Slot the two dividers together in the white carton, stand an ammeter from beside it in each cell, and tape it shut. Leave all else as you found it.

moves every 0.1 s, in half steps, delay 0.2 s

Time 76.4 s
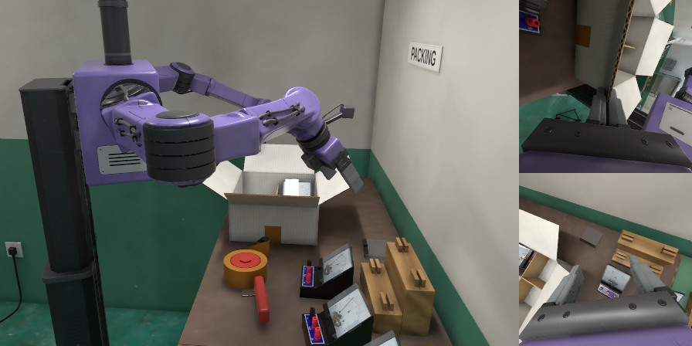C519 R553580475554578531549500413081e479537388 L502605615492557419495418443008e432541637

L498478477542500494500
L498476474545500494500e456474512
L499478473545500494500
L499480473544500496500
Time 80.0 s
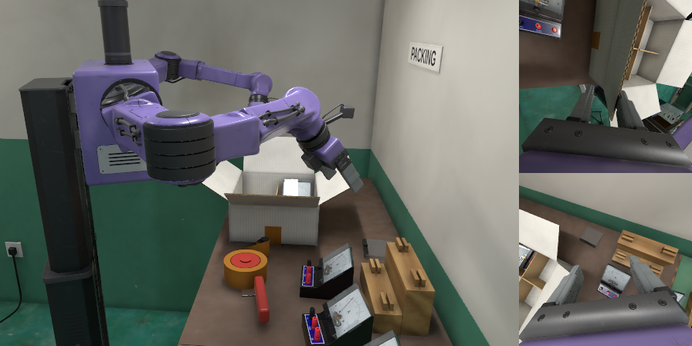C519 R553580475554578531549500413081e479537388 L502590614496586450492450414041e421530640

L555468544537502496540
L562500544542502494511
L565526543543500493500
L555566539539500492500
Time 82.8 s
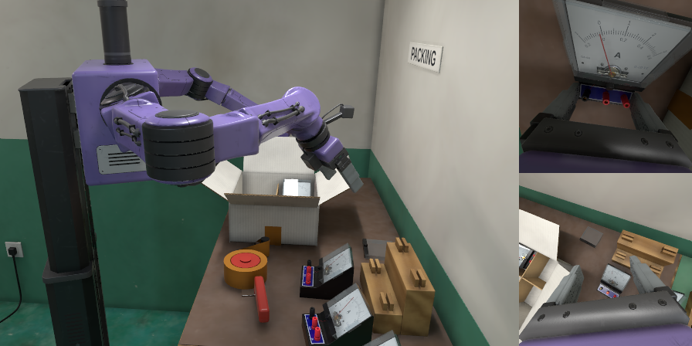C519 R553580475554578531549500413081e479537388 L525640633504600500489500401083e449546628

L500502500500500500490
L500502500500500500490
L500502500500500500490
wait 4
L500472500
L498438499
L500400500
L498380499
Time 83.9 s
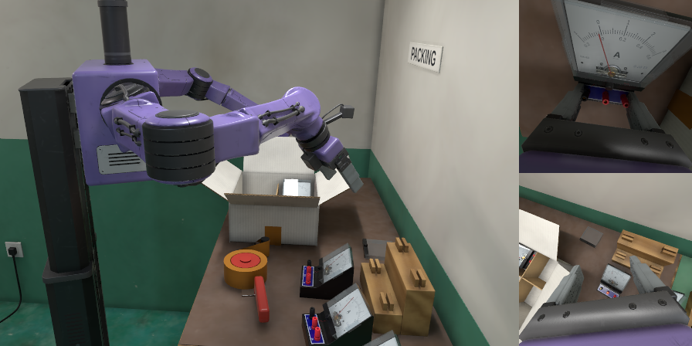C519 R553581475554578531549500413081e479537388 L525638633503600500489500401073e448543629

L499368494500502500500e470444516
L499364490500504500500
L497362486499506502500
L496362485499508502500
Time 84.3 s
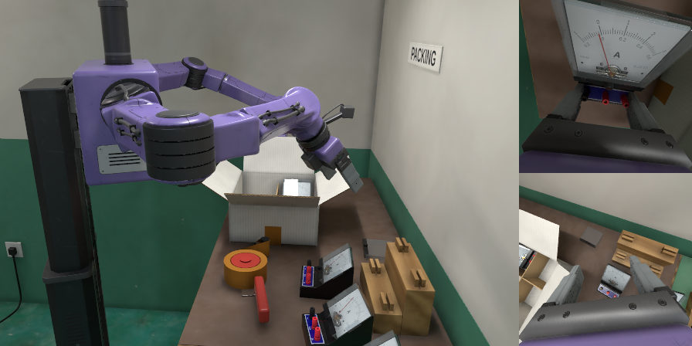C519 R553580475554578531549500413081e479537388 L525617632504600500489500401073e443533632

L495362482500510500500
L495362482500510500500
L495362482500510500500
L494364479500510500500
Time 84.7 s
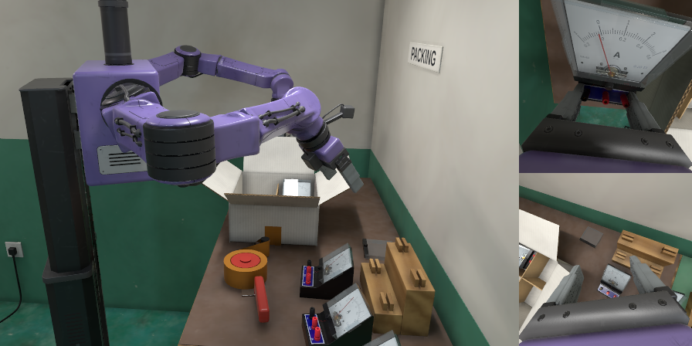C519 R553580475554578531549500413081e479537388 L524593630503600500484500401073e439523632

L491376467500518500500
L486396452499526502500
L481432435499536502500
L478466425500542500500
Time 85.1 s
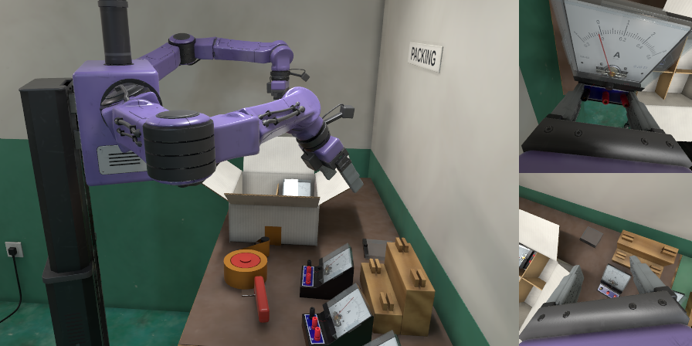C519 R553580475554578531549500413081e479537388 L523570625503600500475501403073e437514630

L477490420500546500500
L477496420500546500500
L475498418499546502500
L475500418497546501500
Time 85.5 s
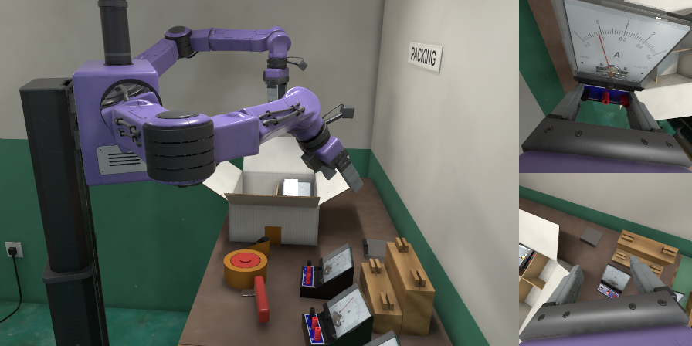C519 R553580475554578531549500413081e479537388 L519564612503600499451501413073e435511630

L475506418498546499500
L475512418498546499500
L475526418500546500500
L477538420499546502500
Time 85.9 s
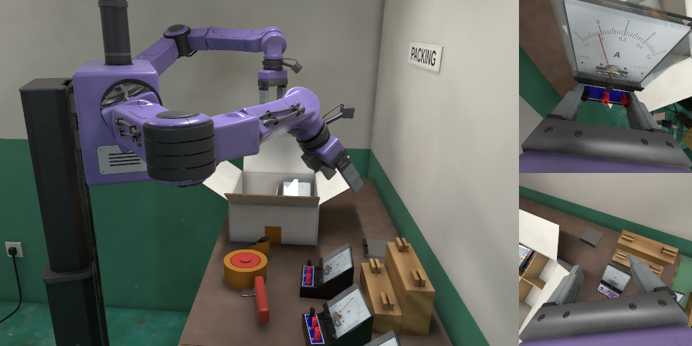C519 R553580475554578531549500413081e479537388 L514565597502600499428500431073e435510629

L477550420497546501500
L477554420497546501500
L475554418498546499500
L475552418498546499500
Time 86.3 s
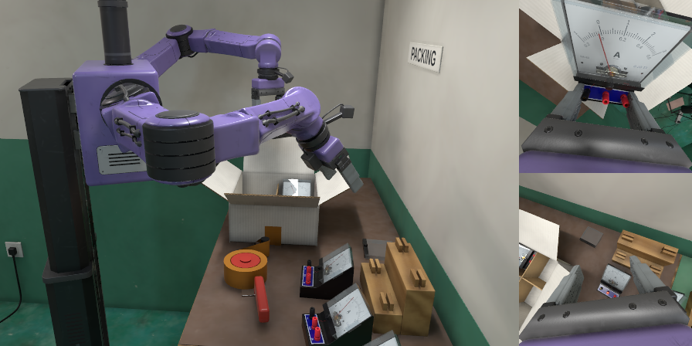C519 R553580475554578531549500413081e479537388 L510572583501600498411500454073e439511628

L475552418498546499500
L475554418498546499500
L474560420497546501500
L476568424496542499500
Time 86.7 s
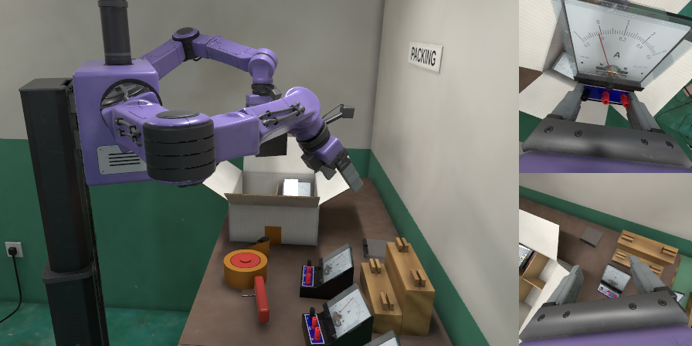C519 R553580475554578531549500413081e479537388 L506582568500600498402500482073e445513625

L483588443496532499500
L488602463498520499500
L494580484498510499500
L497540493
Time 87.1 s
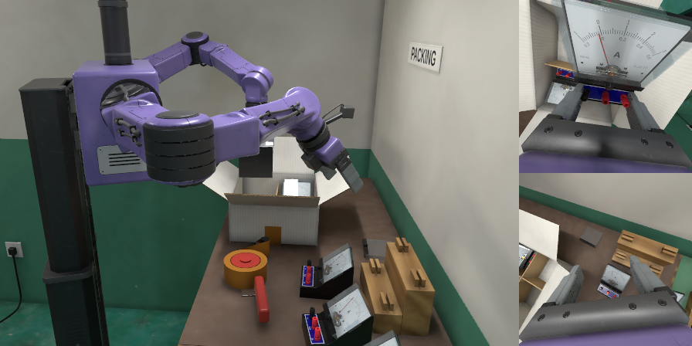C519 R553580475554578531549500413081e479537388 L502596556500600497400500506073e453518621

L500510500
hold
hold
L500532500e507522500
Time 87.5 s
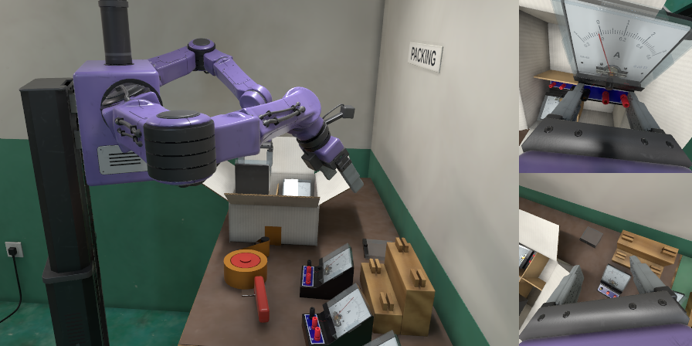C519 R553580475554578531549500413081e479537388 L502604554500600496400500509073e455521620

L499568502499502502500e516540498
L499594502e519550496
L499598502e519550493
L497598501e518550491
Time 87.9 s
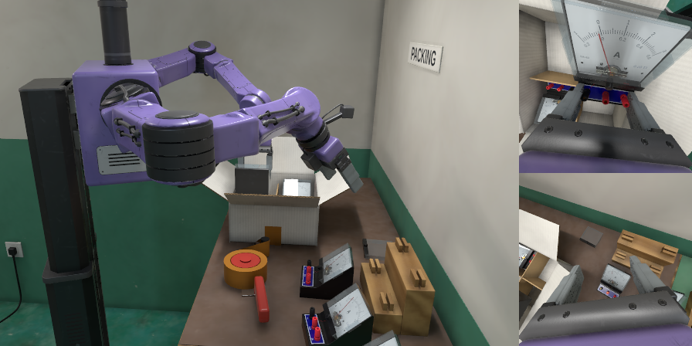C519 R553580475554578531549500413081e479537388 L501611554499600496400500509073e457526620

L497594501e517552489
Re500498500 L498582499e517548489
L498568499
L500550500
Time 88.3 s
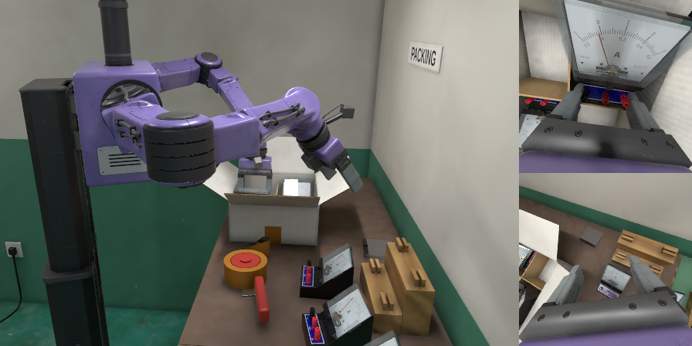C519 R553581475554578531549500413081e479538388 L501629555499600496400499509073e461535618

L499538502501500498510
L499520502500500500509
L500508500
hold
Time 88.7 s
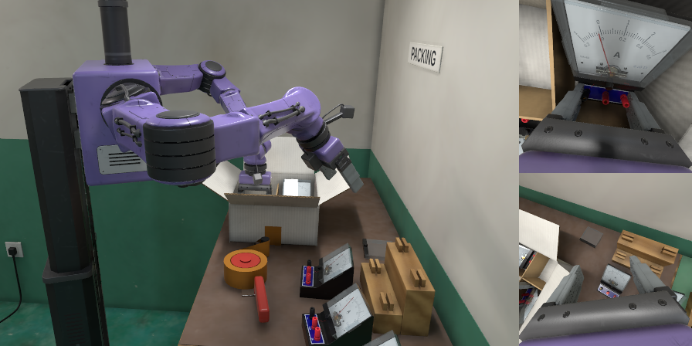C519 R553580475554578531549500413081e479537388 L501638555499600497400500509083e462540616

hold
hold
L500462500
L500422500
L500388500
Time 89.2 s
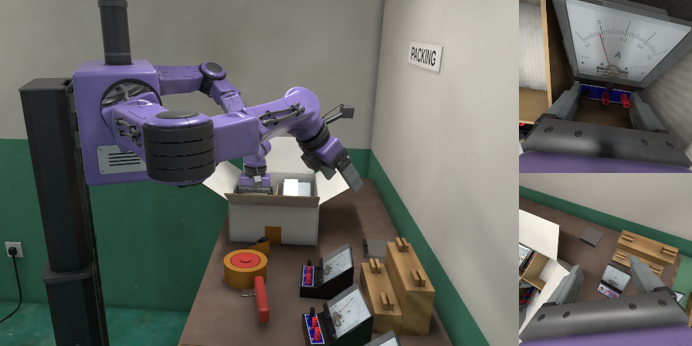C519 R553580475554578531549500413081e479537388 L501638555499600496400499509082e462539617

L497382501501500498500
L499384509501492498500
L502396518501482496500
L506418531501472491500
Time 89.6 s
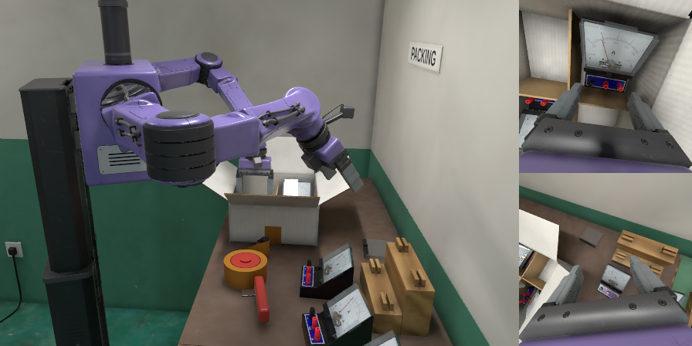C519 R553580475554578531549500413081e479537388 L501620555500600496400501509082e457527620

L507442540501464488500
L508458546500460486500
L507466548499458487500
L507468548497458486500
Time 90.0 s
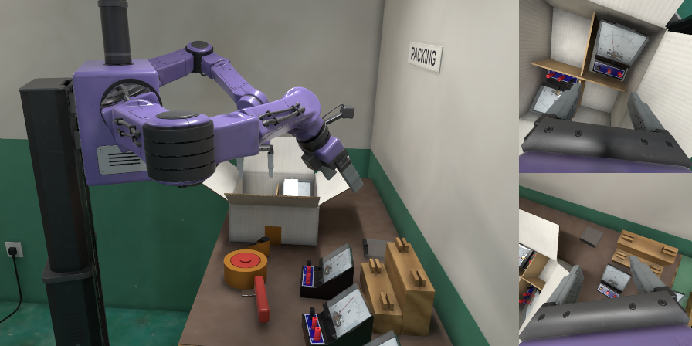C519 R553580475554578531549500413081e479537388 L502605560507600497401506491082e449522625

L507470548497458486500
L508470546496460485500
L508470546496460485500
L509470547496460485500
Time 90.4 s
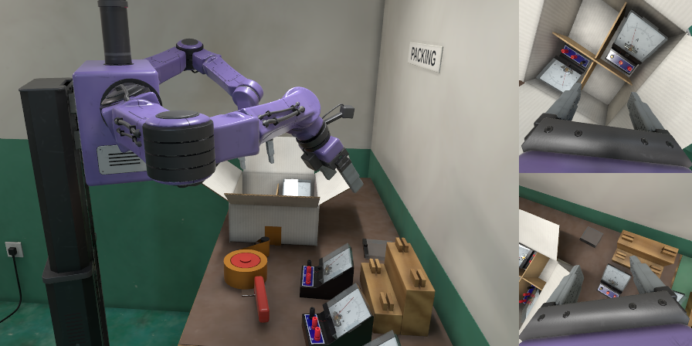C519 R553580475554578531549500413081e479537388 L503600569516599498407515466082e440521631

L507470548494460484500
L507470548494460484500
L507470548491460484500
L508470546491460484500
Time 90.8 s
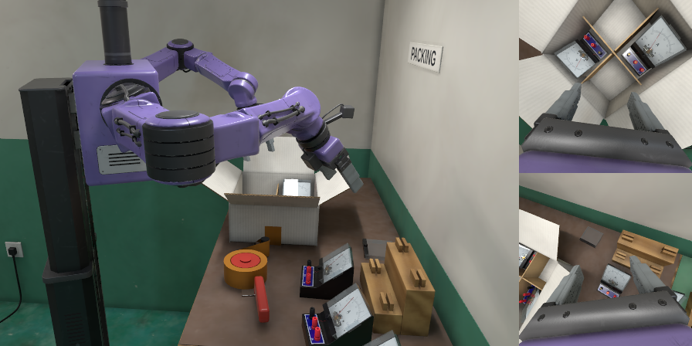C519 R553580475554578531549500413081e479537388 L505594577526597500421521443082e431522635

L509468547488460485500
L508470546488460485500
L508472549487462484500
L507476548488462482500
